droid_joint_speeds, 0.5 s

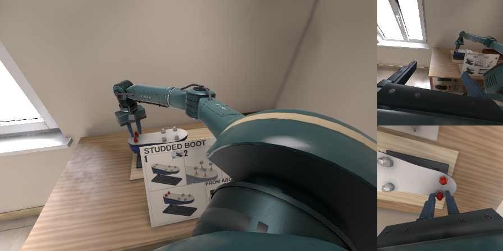R joints 74 41 -74 57 -103 88 -147, 585 -356 179, 0 1 -100, 30 95 1, 25. L joints 5 77 68 124 -52 91 -2, 266 311 600, 64 -62 -45, -74 -66 -13, 110. Torso joints 492. Base. Head -54 38. Camera 80 -70 632, 46 -64 -62, -81 -59 0

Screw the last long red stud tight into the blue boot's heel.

[0.00, 0.00, 0.00, -0.01, 0.00, 0.00, -0.03, 0.91, 0.00, 0.00, 0.00, 0.00, 0.00, 0.00, 0.00, 0.00, 0.000, 0.000, 0.000, 0.000, 0.00, 0.00]
